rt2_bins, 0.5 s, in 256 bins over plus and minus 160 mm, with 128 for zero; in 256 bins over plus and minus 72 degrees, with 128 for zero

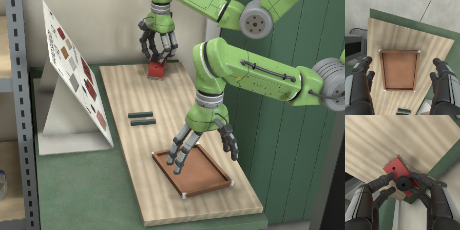R 450 -406 78, 0 0 -100, 60 -80 0, 33, tips 18 -24 147, 18 25 147, -18 25 147, -18 -24 146. L 478 196 104, 0 0 -100, 98 20 0, 126, tips 18 74 147, 18 -74 147, -18 -74 147, -18 74 147. Base. Camera 849 1221 870, -23 -82 -52, -97 24 6

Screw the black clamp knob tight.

0 128 128 128 128 128 228 191 128 128 128 128 128 128 128 128 128 128 128 128 128 128 128 128 128 128 0 128 128 128 128 128 128 128 128 128 128 128 128 128 128 128
